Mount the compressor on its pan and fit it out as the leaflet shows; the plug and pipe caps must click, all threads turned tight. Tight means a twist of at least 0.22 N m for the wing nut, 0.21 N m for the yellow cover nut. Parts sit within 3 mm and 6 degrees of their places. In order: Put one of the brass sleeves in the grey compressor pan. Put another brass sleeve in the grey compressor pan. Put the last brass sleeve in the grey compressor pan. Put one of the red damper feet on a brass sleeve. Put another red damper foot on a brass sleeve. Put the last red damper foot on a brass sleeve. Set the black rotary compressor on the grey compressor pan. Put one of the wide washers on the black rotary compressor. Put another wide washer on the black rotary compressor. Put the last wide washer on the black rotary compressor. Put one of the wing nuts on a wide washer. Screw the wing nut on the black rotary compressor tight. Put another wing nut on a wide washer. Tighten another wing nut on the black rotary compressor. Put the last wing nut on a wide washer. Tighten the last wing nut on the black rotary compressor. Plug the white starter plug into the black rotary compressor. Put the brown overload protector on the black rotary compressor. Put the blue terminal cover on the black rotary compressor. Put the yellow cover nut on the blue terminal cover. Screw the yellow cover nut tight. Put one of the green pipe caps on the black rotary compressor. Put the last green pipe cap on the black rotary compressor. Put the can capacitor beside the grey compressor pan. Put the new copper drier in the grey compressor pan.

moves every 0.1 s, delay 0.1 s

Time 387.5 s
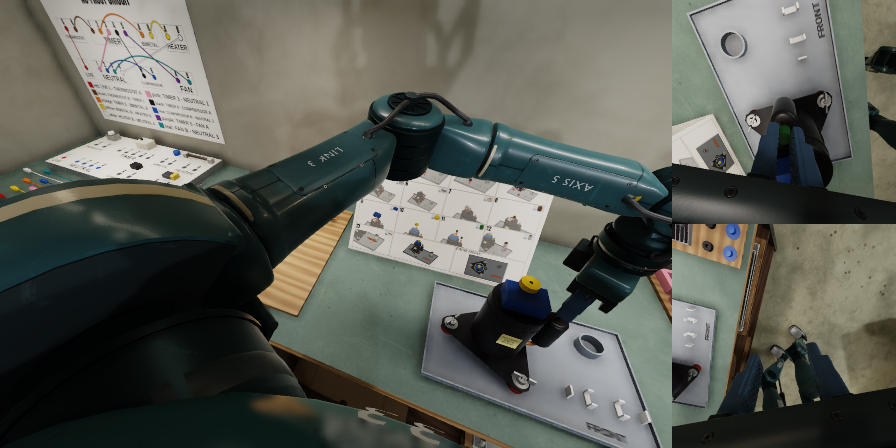C542 R620575221500600500512500401047e611533148 L592602308500600500423500436013e520539327 E548541

L500496500500500500510
L500496500500500500508
hold
hold
L500497500
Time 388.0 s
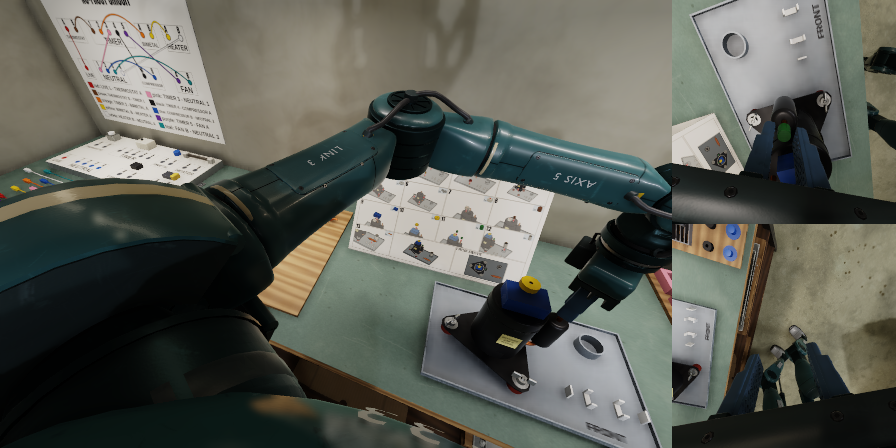C542 R620575221500600500512500401047e611533148 L592601308500600500423500436021e520539327 E548541

L500488500
L497476501
L491468503
L482471507500497500500
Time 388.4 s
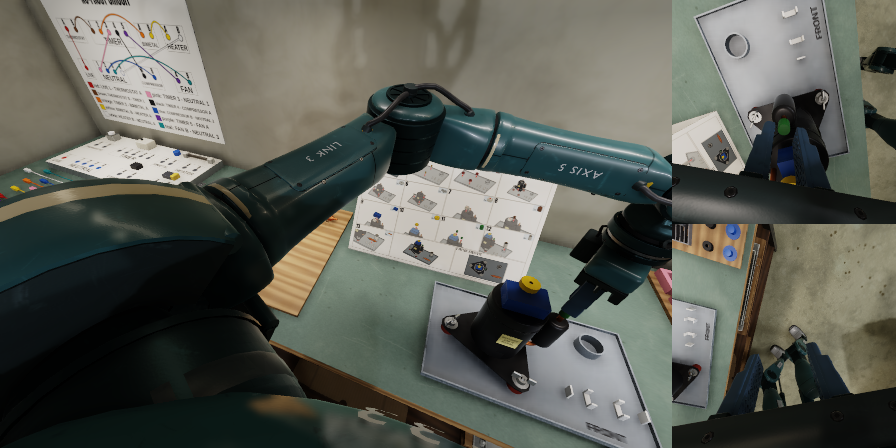C542 R620575221500600500512500401047e611533148 L592596308500600500423500436021e520536327 E548541

L471483511500493500500
L461494515500489500509
L453500517500488500500e458494526
L448503519499488501500
